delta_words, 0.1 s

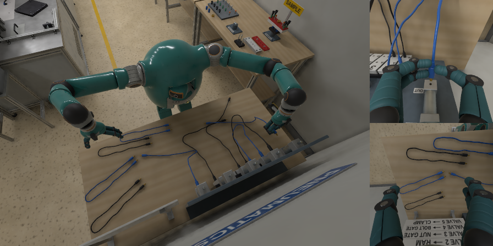R -356 720 289, 0 100 0, 92 0 40, 126, tips 0 -75 146, 12 74 147, -12 74 147. L 459 755 363, 6 99 -15, 92 0 40, 5, tips 0 13 130, 12 -7 131, -12 -11 131. Base. Camera 974, 2 88 47, 100 -2 0

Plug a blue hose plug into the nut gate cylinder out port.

R up 1 tipaway 0 L right 10 down 19 near 22 tipaway 1 ccw 4 close 5t500486490i500510494m500512493 B500500500
